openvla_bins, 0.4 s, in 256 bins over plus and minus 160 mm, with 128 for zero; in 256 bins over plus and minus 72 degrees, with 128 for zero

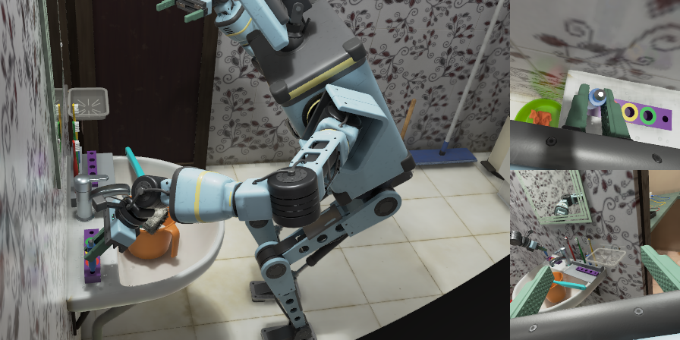R -256 -496 1800, -60 47 -65, -80 -42 43, 110. L -363 181 1262, -71 65 27, -24 -59 77, 16. Base. Camera 1027, 12 -80 -59

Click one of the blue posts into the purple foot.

128 128 128 128 128 128 255 127 130 130 128 128 128 0 128 128 128
